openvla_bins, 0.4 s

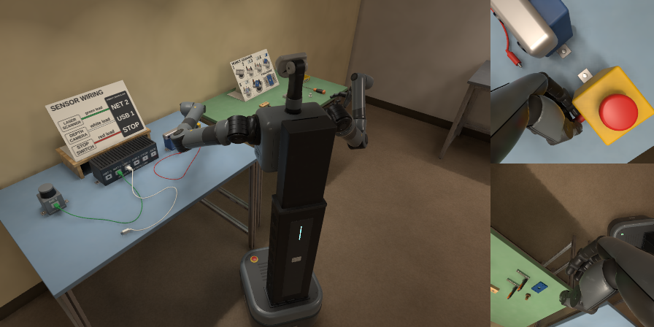R 516 -370 1944, -83 -8 56, 17 91 38, 26, tips 17 25 124, 25 68 125, 6 68 125, -13 41 66. L -284 -185 1980, 48 16 86, 48 -87 -11, 5, tips 16 -35 123, 24 -57 124, 6 -56 124, -14 -43 56. Base. Camera 1091, 0 -80 -60

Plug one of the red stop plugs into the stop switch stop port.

128 128 128 128 128 128 69 128 128 128 128 128 128 128 128 128 128 128 128 125 127 130 128 128 128 0 129 124 125 127 131 126 128 131 126 128 128 127 128 128 128
